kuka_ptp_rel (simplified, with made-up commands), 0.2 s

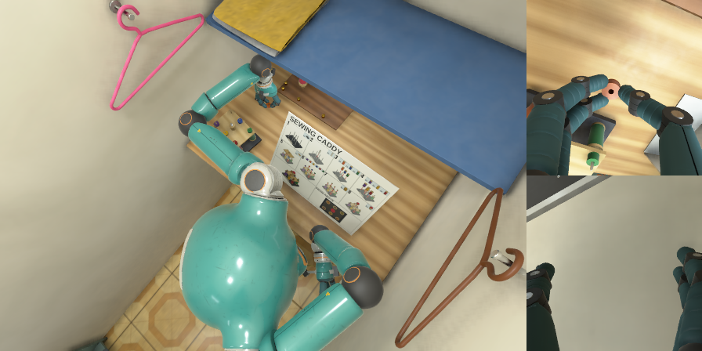R joints 136 -10 -124 102 131 -114 39, 266 -113 109, 17 -99 -1, 35 7 -93, 126, tips 0 -75 146, 12 74 147, -12 74 147. L joints -54 39 78 113 -91 98 -56, -3 632 102, 1 1 -100, 94 -33 1, 10, tips 0 13 145, 12 -15 147, -12 -13 147. Torso joints 413. Base. Camera 162 35 1073, -15 28 -95, 99 10 -13

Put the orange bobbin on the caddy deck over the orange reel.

L: PTP_REL {A1 -2.94, A2 -5.93, A3 2.27, A4 0.28, A5 1.18, A6 0.53, A7 -6.13}
L: GRIP(0.0)
